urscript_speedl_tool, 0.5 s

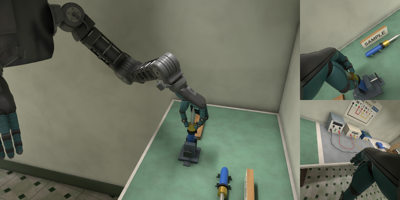R -309 347 529, 0 100 0, 53 0 -85, 96, tips 15 -12 123, 21 106 124, 4 106 125, -13 107 122. L 149 498 845, 0 100 0, -96 0 26, 18, tips 20 -30 123, 24 -63 125, 5 -63 124, -10 -40 62. Base. Camera 633, 0 43 90, 100 0 0

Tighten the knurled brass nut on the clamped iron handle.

speedl(in_tool([0.000, 0.000, 0.000, 0.00, 0.00, 0.00]), a=5) # right
rq_move(0) # right
set_thumb([0.000, 0.000, 0.000]) # right
set_index([0.000, 0.000, 0.000]) # right
set_middle([0.000, 0.000, 0.000]) # right
set_ring([0.000, 0.000, 0.000]) # right
speedl(in_tool([0.001, 0.001, -0.001, 0.01, -0.01, 1.94]), a=5) # left
rq_move(254) # left
set_thumb([-0.010, 0.001, 0.000]) # left
set_index([0.000, 0.000, 0.000]) # left
set_middle([0.000, 0.001, 0.000]) # left
set_ring([0.000, -0.002, -0.008]) # left
set_base([0.000, 0.000, 0.000])
